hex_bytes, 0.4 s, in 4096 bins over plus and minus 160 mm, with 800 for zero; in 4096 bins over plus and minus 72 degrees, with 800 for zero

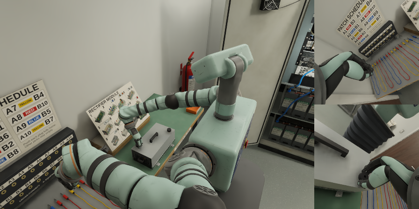R -147 875 853, 0 100 0, 55 0 -83, 22, tips 13 21 105, 20 55 106, 5 56 106. L -273 532 357, 0 100 0, 93 0 -38, 0, tips 13 -36 104, 20 -42 105, 5 -41 105. Base. Camera 995, -2 57 82, 100 4 0

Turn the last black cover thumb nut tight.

800800800800800800F3F8188EC7A87ED79E7CE7FF79D7C28028007FF800800800FFF800800800800800800800800800800800800
